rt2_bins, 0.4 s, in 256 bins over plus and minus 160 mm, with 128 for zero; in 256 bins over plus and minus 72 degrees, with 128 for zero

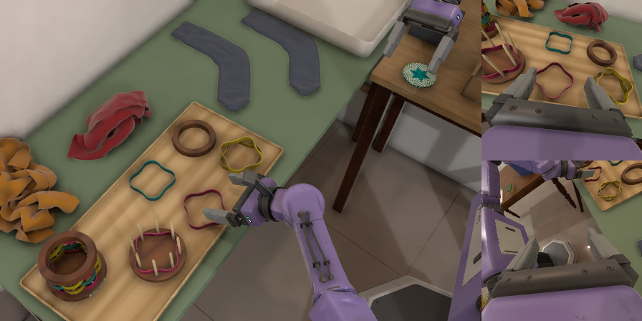R 384 -236 1091, 12 75 -65, 90 -36 -25, 94. L 647 121 882, 84 -9 -53, -12 -99 -1, 94. Camera 419 622 1796, 21 -54 -82, -91 -41 4

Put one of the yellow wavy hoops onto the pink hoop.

0 128 128 128 128 128 128 0 121 83 131 128 129 98 0
